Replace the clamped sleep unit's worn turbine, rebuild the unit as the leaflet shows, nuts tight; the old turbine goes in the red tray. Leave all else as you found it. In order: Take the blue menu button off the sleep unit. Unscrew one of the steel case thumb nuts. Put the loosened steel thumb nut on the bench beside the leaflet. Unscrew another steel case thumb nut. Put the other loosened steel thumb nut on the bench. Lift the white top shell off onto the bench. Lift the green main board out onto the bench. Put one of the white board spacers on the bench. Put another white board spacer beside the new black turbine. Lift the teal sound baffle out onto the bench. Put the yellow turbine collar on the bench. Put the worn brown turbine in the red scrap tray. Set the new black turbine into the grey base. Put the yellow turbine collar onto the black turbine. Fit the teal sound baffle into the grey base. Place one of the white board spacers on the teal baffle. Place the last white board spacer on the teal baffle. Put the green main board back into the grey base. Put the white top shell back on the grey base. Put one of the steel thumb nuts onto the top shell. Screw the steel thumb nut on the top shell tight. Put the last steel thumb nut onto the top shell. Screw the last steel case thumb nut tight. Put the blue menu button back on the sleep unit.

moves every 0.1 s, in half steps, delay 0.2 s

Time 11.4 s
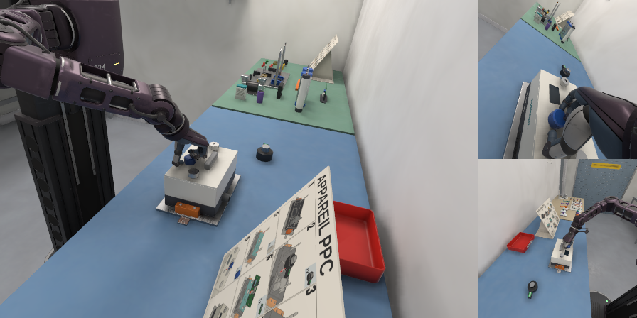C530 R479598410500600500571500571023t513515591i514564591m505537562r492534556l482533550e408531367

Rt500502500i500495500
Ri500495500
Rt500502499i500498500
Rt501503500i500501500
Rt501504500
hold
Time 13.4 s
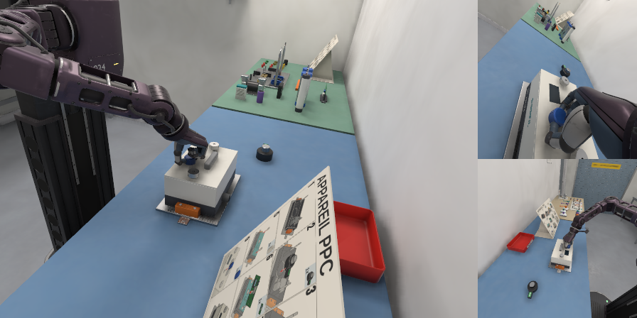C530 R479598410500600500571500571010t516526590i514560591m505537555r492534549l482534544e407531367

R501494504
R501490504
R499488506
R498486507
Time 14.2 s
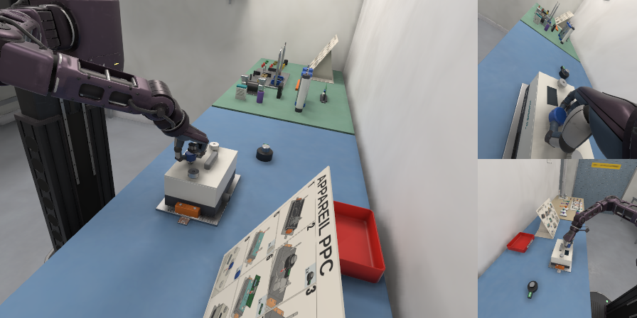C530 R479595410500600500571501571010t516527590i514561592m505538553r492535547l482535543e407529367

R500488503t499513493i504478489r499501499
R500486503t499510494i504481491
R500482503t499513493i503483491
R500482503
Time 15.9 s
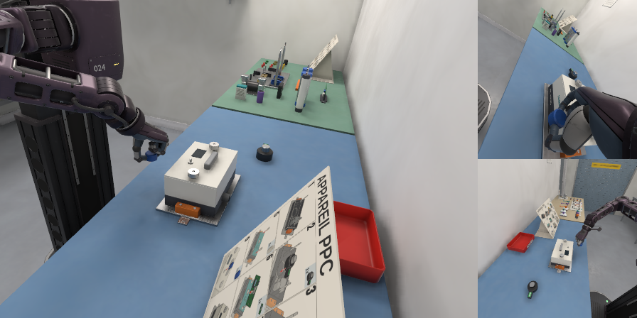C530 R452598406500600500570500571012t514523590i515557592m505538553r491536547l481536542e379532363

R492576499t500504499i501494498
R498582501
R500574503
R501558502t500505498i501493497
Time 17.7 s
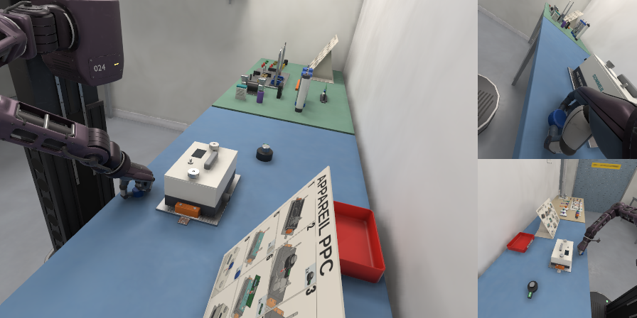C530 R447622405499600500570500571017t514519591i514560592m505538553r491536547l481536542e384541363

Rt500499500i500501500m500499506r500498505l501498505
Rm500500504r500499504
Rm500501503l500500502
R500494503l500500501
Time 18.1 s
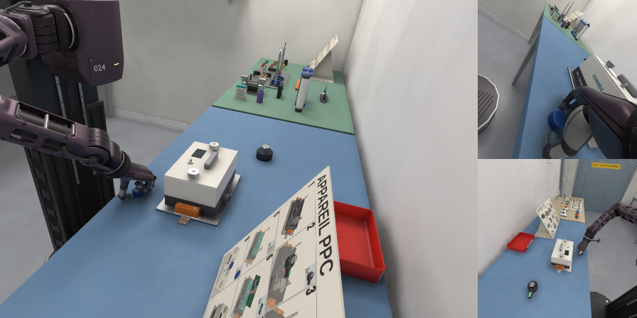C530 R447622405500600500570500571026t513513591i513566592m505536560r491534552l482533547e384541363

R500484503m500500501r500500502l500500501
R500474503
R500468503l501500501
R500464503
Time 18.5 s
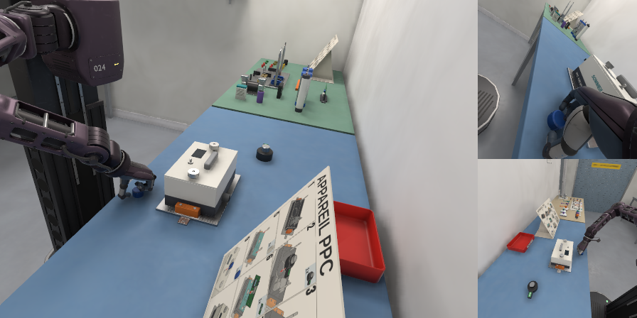C530 R447621405500600500570500571025t513513591i513566591m505537562r491534555l482533549e382540363

R500462503
R500470503
hold
hold
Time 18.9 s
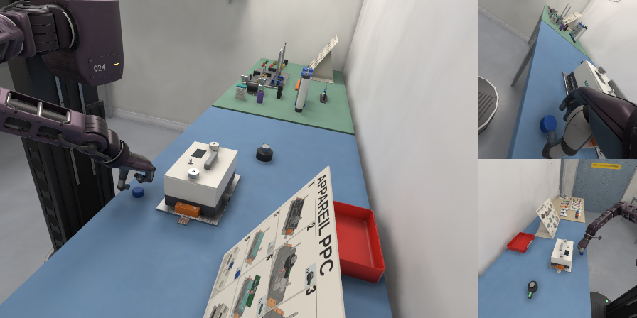C530 R447614405500600500570500571025t513513591i513566591m505536562r491534556l482533550e379538363

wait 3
Rt500499501i500501502m500500501
Rt501496506i500506508m499501510
Rt502488512i502514513m499511528
Rt500481512i504518511m499535540
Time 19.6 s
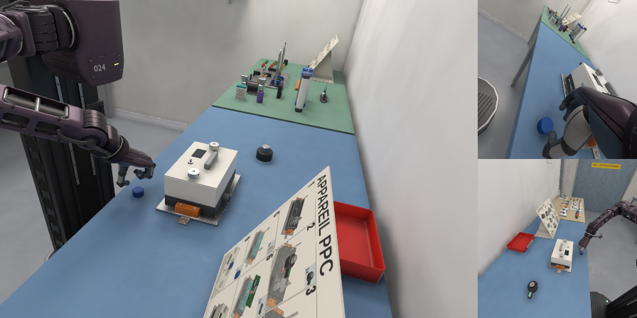C530 R447613405500600500570500571026t513513591i513567593m505536563r491534556l482533550e379538363

Rt501481507i506516505m501547532
Rt499488502i503506501m501539516
Rt499494499i503503499m501526503
hold
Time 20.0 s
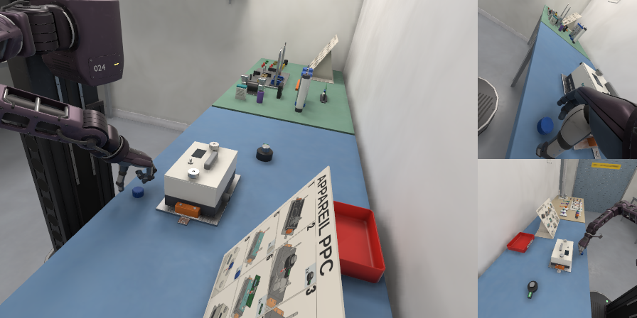C530 R447613405500600500570500571075t514493604i518588605m505573605r491534556l482533550e379538363

hold
R501478502t499513501i501489500m500489499
R501456502t500512501
R500434503t500514501
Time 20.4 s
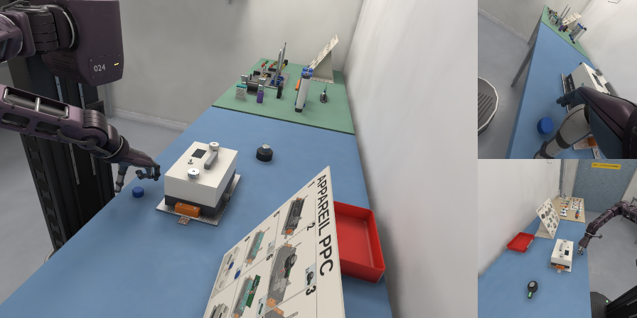C530 R447612405499600500570501571081t513490603i519586605m505590606r491534556l482533550e379537363

R501426502500504500500t500504500i500500499m500498500
R514432499500516500500t500507500i500498500m500495500r500500499
R529450495500530500500t500504500i500495500r501500500
R542464492500546500500i500495500m500495500
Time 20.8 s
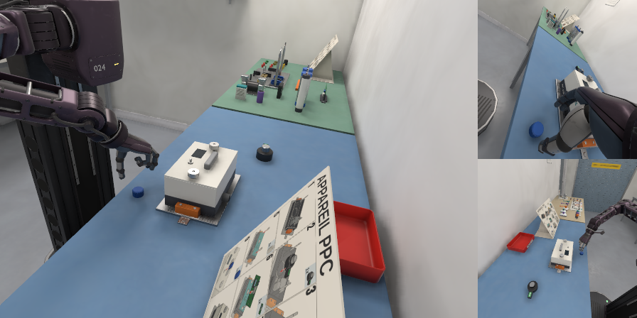C530 R447600405500600500572500570061t513504605i520576605m505578605r491534556l482533550e375534363

R548472490500558500500t500503500i500498500m500498500e523484500
R548476490500562500500t500512499i500495500m500494500r499500498l500500499
R548478490500562500500t500503500i500497500m500498500r499500500l499500500
R548480490500562500500t500497500i500501500l500500501
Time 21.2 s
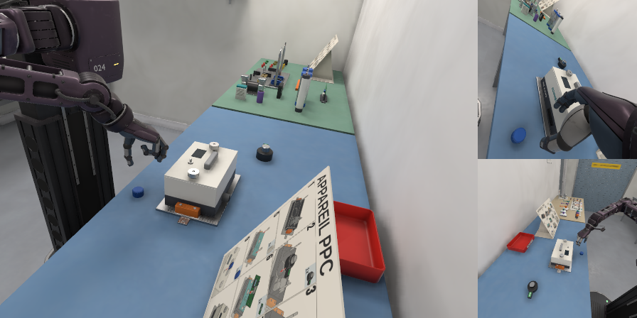C530 R455592402500600500590501543051t513508605i520572605m505573605r492534556l483533550e379531363

R548482490500564500500i500502500r500500501l500500501
R548484490499564498500i500502500
R548484490499562498500
R548486490500562500500e567490511
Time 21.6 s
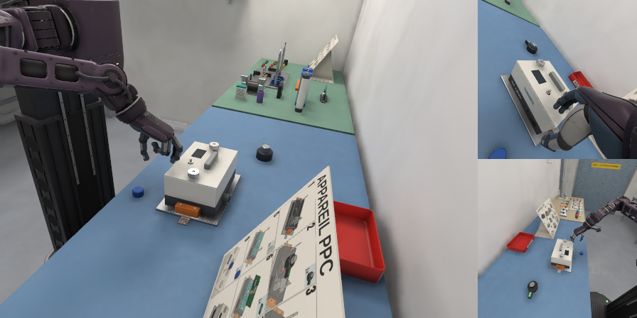C530 R465589400499600500600501501050t513508605i520571605m505571605r491534556l482533550e389530363

R548486490500564500500e574488516
R548488490499564498500e574486520
R547492491499562498500e578474528
R542498492499552498500e568468528
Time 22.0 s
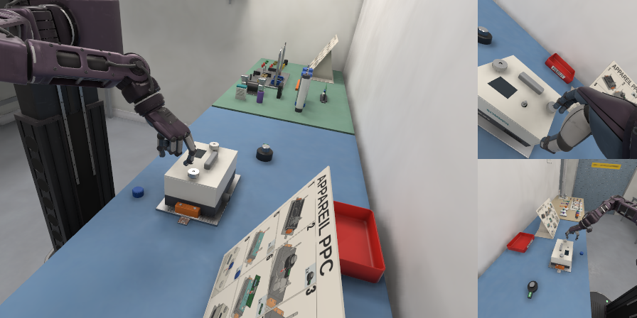C530 R474586397499600500591501459051t513508605i520571605m505571605r492534556l482533550e403528366

R536504494500542500500e557470527
R523504497500526500500e535478518
R509502498e516482510
Re504486505
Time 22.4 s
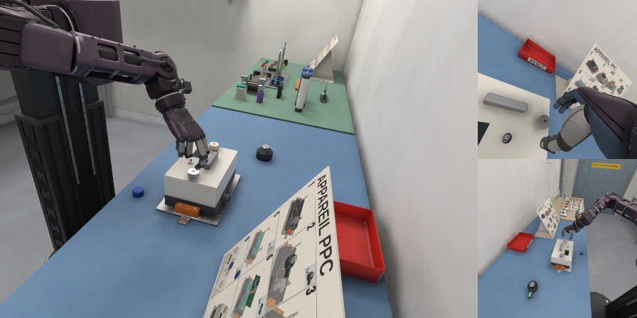C530 R483586395500600500573500431051t513508605i520571605m505571605r492534556l482533550e415523371

hold
hold
hold
R500508503t500506500i500494500m500494500
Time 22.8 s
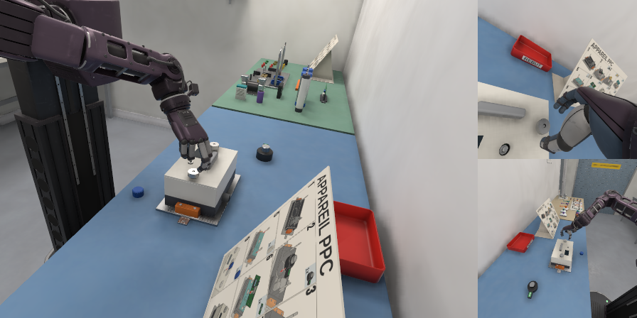C530 R483586395500600500571500430051t513508605i520571605m505571605r492534556l482533550e415521372

R500520503t500512500i500488500m500488500
R500526503i500488500m500488500
R498526504500502500500t500511500i500488500m500488500e506510501
R498526504t500510500i500495500m500495500e507508502
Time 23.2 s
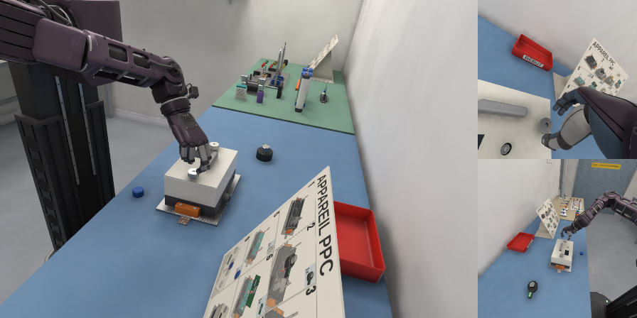C530 R483590395500600500571500430032t513516605i520561605m505561605r492534556l482533550e416523372

R498524504t500504500i500495500m500495500
R500516503t500502500i500497500m500497500
Rt502517494i499490497m500492497r500500499l500500499
Rt504533484i497482493m499485493r500500497l500500498
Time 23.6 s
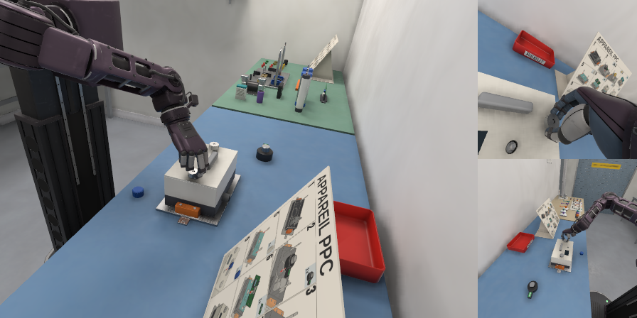C530 R483594395500600500570500429020t512522605i520556606m505555605r492534556l482533550e417524372

Rt505537481i497481492m499484492l501500498
Rt504532484i497483493m500487493l501500498
Rt505531485i498482493m501487494r500500498l501501498
Rt504528487i498484494m501488495r500500498
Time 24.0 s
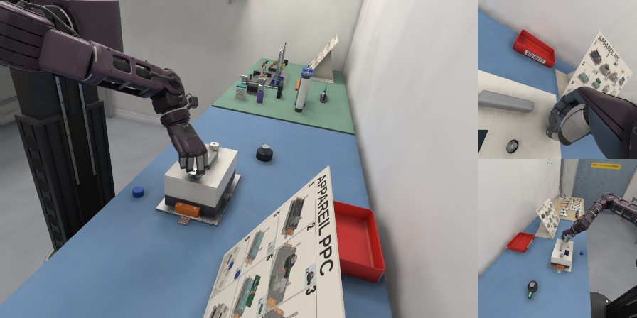C530 R483594395500600500570500429016t512525604i520554605m504552604r492534553l482533548e417525372

Rt503525490i498486495m499490496r500500498l500500498
Rt503521492i498488496m499492497r500500498l500500498
R501498504500498500500t503518494i498489497m500493497r500500498
R501498504500494500500t503516495i499490497m500494498r500500498l500500498
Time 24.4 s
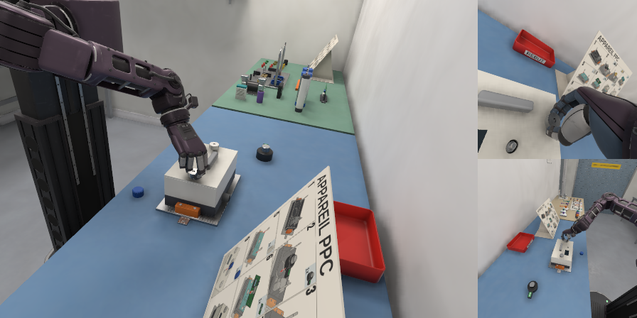C530 R483594395500600500570500429016t512524604i520554605m505552605r492534551l482533546e417525372

R501498504500484500500t503515496m500495498r500501498
R502498506500454500500t502514496i499491497l500501498
R502498506500424500500t502516495e447496475
R499498506500408500500t503518494i498490497r500501499
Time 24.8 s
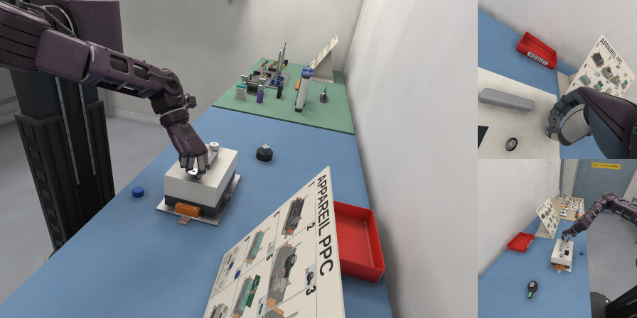C530 R483594395499600500579500439017t512523604i520554605m505552605r492534548l482534544e415525371

R499498506500404500500t504521493i498489497m500492497
R499498506502410499500t504523492i498487496m500491496e462496487
R498498507502416499500t504525490i498485495m500489495r499501499
R499498506500436497500m500490496
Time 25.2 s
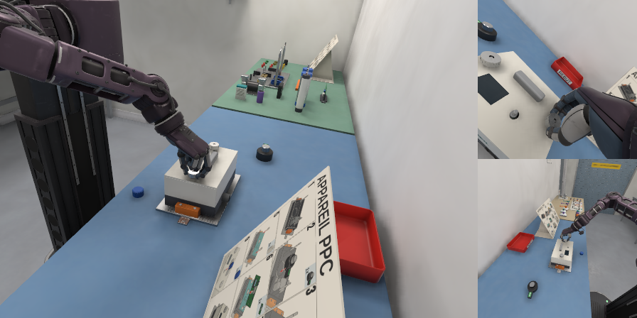C530 R483594395499600500600501497017t512524604i520554605m505553605r492535548l482535543e405523367

Rt505523491i498486495
R499498506500490500500t505522492i498487496m500491497
Rt504520493i498488496m500493497
Rt504518494i498490496m500494497
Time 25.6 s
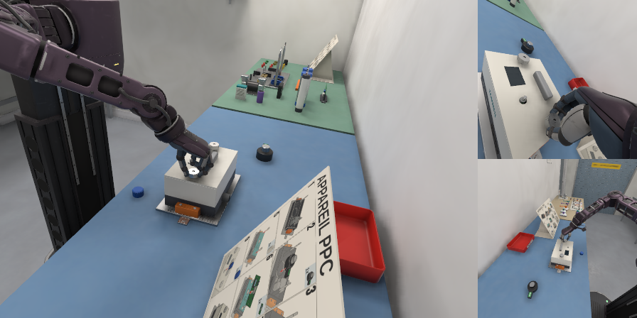C530 R483594395501600500597499525017t512524604i521554605m505552605r491536547l482535543e404522367

Rt503513496i498493497m500496498
Rt501505499i499497499m500498499
Rt500499500i500501500m500501500e499508498
Rt500497500i501503500m500503500
Rt500496500i501505500m500505500
Rt501496500i500505500m500507500r500499504l500500502
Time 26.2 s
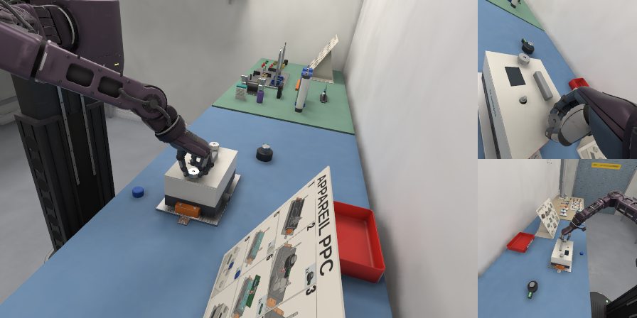C530 R484594395500600500597500526020t512521605i520555605m505553605r491536547l482535543e404523367

R498500504t501498500m500505500r500499503l500499503
Rt501500500i499501500r500498506l501498505
Rr500500503l500499503
R498500501500506500500r500500503l500500503
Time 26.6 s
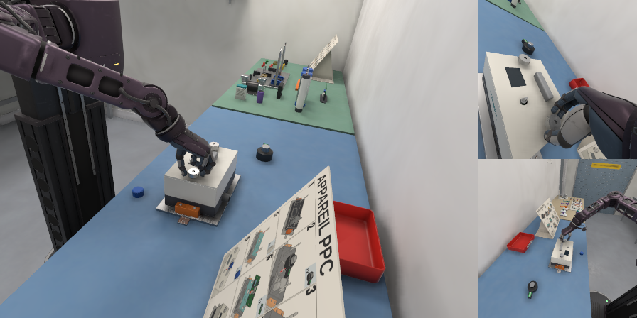C530 R483594396500600500597500526029t512518604i521560605m505560605r491535550l482534545e404523367

R498500504500516500500r500500502l500500502e495514497
R498500504498544501500e492532493
R500498503498572501500r500500502
R503498500499590498500r500500501l501500501
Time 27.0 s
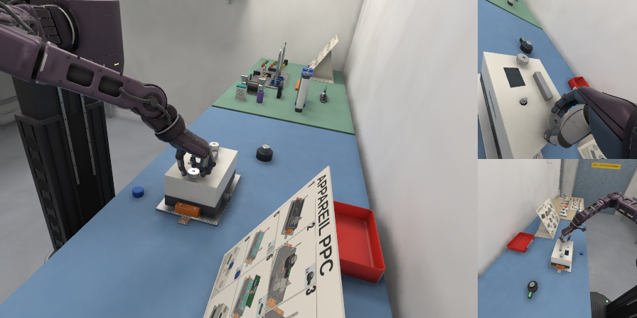C530 R483594396500600500598500518029t513519604i520560605m505560605r491534554l482533549e404526366

R502496499500590497500
R495496491500560497500
R486498483
R478500482
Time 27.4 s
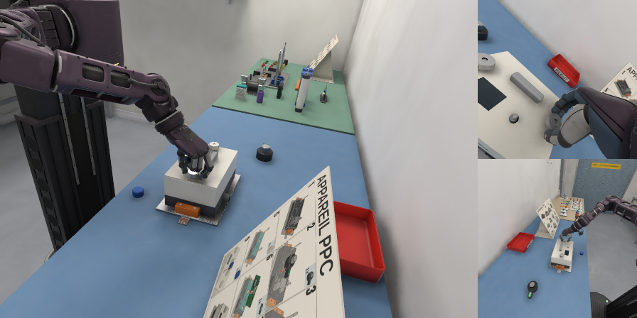C530 R483594395500600500593500462029t513519604i520560605m505560605r491534555l482533550e407530367

R479500489
R488498514
R502498539
R516498553e544492517
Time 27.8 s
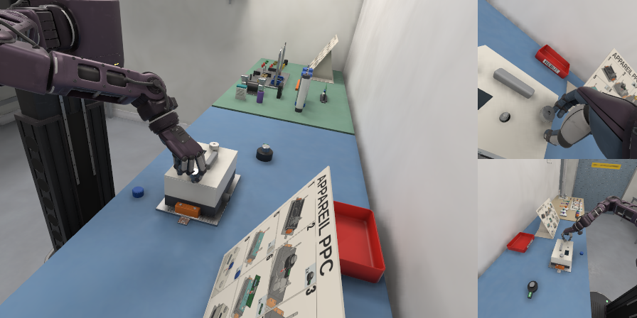C530 R480594392501600500591500458029t513519604i520560605m505560605r491534555l482533550e404530366

R527500550i500494499e549492520
R535498526i500493499m501497500
R538500496i500498500m501494500
R519498472500500500500m500498500
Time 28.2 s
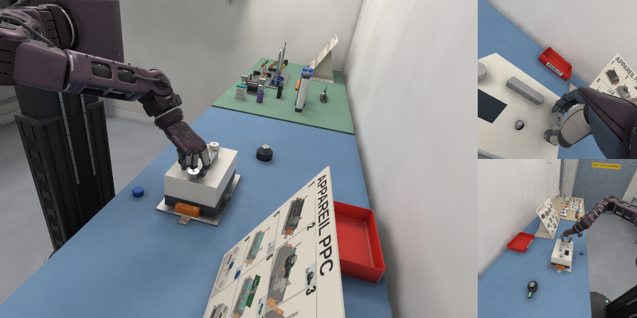C530 R484594400500600500591500458030t513519604i520560605m505562605r491534555l482533550e412529369

R493500465i500501500
R482498461i500501500
R479498458t495502500
R471500472t492505499
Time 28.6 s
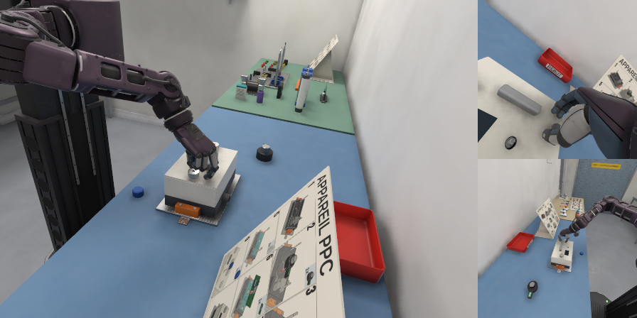C530 R486594395500600500591500458030t519517605i520559605m505559605r491534555l482533550e410530368

R463500498t493508499
R473500531t498503499
R494498551t501500500
R515498554e544492517
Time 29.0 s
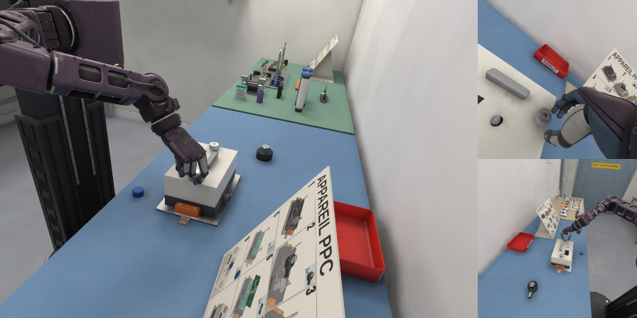C530 R480594391500600500591500457027t511520604i520559605m505559605r491534555l482533550e404530366

R527500550e548490519
R537498527i500493499e538496516
R538498496i500498500m501495499e524500511
R519498472e496502498
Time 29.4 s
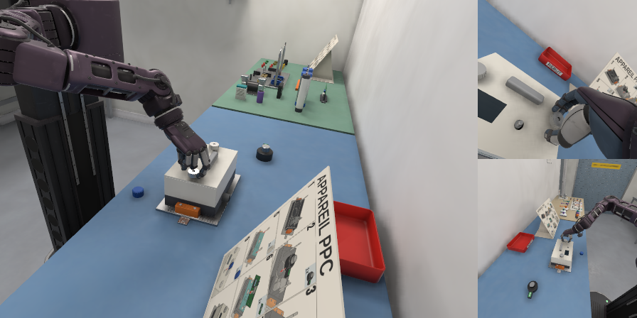C530 R484594400500600500591500458029t512519604i520560605m505562606r491534555l482533550e412529369

R493500465i500501500e477500490
R481500459
R478500456
R471500472t492505499m500501500
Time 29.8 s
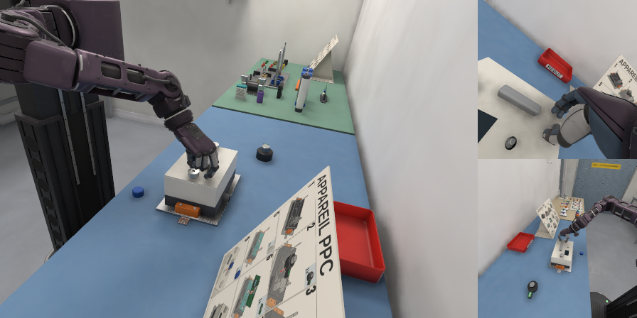C530 R486594395500600500591500458030t518517605i520559605m505559605r491534555l482533550e410529368

R464500500t494507499
R475498533t499502500
R494498551
R515498554
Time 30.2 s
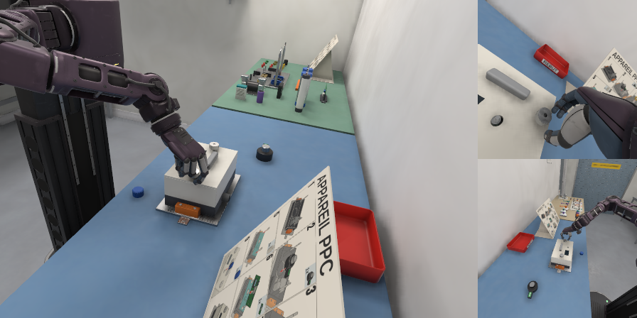C530 R480594391500600500591500457028t511519604i520560605m505560605r491534555l482533550e404530366

R527500547t501500500i500494500
R537500524i500493500m500496500
R538498496i500498500m500494499e523494510
R517498474m500498500e501490502
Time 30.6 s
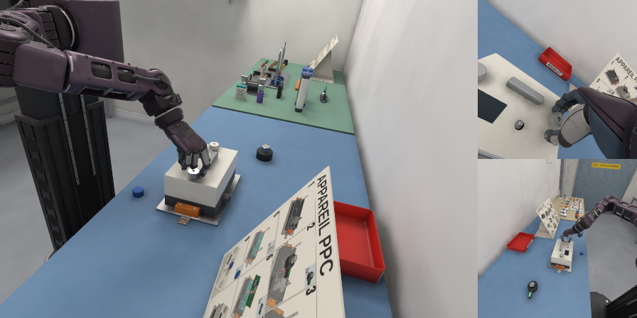C530 R484594400500600500590500457029t512519604i520560605m505562606r491534555l482533550e412530369

R493498465i500501500e473496488
R481500459m500501500e462500484
R483500455
R492500463t492504500
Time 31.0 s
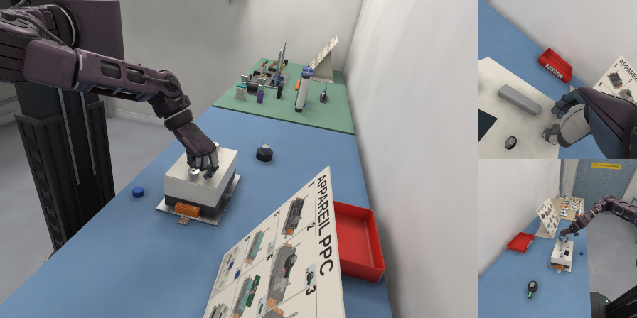C530 R486594395500600500591500458029t519517605i520559605m505559605r491534555l482533550e410529368

Rt494507499
Rt498503500
Rt501501500
Rt502500500
